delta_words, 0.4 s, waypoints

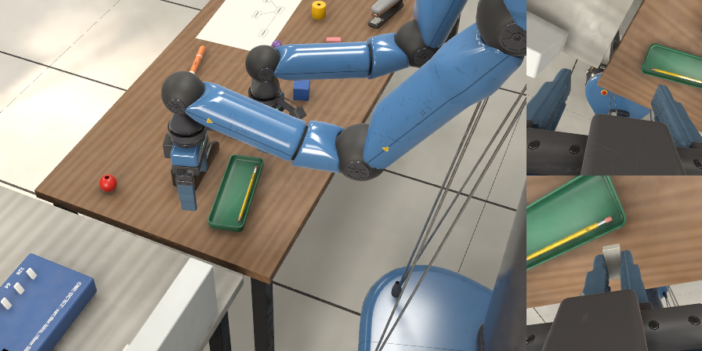R -24 1240 1325, 0 100 1, 46 -1 89, 17. L -158 1106 1072, 0 100 0, 14 0 99, 94. Base. Camera 1337, -2 71 70, 100 2 0

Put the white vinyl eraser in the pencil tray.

R left 21 up 4 near 25 ccw 15 close 8 L right 0 B500500500
